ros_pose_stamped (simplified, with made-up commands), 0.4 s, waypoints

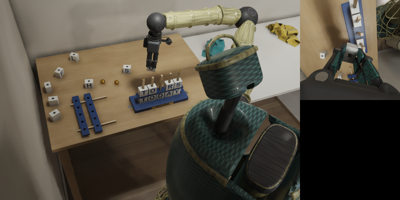R 541 -288 251, 1 0 -100, -47 88 0, 31. Base. Camera -58 623 1178, 36 -56 -75, -80 -60 6
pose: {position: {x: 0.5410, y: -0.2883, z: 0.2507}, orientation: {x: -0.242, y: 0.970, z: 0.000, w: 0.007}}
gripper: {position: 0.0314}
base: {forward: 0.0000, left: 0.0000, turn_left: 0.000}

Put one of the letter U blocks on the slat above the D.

pose: {position: {x: 0.4836, y: -0.2953, z: 0.2766}, orientation: {x: -0.453, y: 0.892, z: 0.003, w: 0.003}}
gripper: {position: 0.0206}
